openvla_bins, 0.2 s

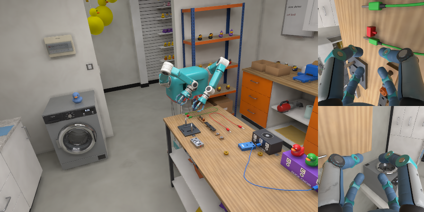R 185 -30 1854, -59 80 11, -75 -60 27, 40, tips 0 -27 123, 27 0 123, 0 27 123, -27 0 123. L 340 29 1855, -59 80 10, 27 7 96, 39, tips 0 27 123, 27 0 123, 0 -26 123, -27 0 123. Base. Camera 927, -9 -90 -43

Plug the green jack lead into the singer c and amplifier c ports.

127 129 128 128 128 128 82 128 128 128 128 128 128 128 128 128 128 128 128 127 130 128 128 128 128 79 128 128 128 128 128 128 128 128 128 128 128 128 128 128 128
